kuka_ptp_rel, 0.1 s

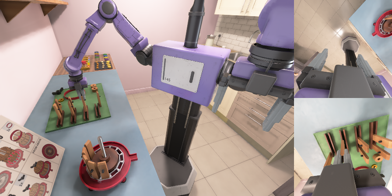R joints 162 35 -29 110 -19 -46 -60, 385 -505 1005, 0 0 -100, 83 -56 0, 10. L joints 152 61 60 113 -7 -130 96, 388 258 1267, 0 0 -100, 0 -100 0, 94. Torso joints 829. Base. Camera 710 216 1468, -68 -48 -56, -59 81 2

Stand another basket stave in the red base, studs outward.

R: PTP_REL {A1 -0.70, A2 -3.17, A3 2.29, A4 2.08, A5 2.14, A6 0.71, A7 4.22}
R: GRIP(0.3)
L: PTP_REL {A1 0.01, A2 -0.14, A3 0.04, A4 0.01, A5 0.04, A6 0.07, A7 0.06}
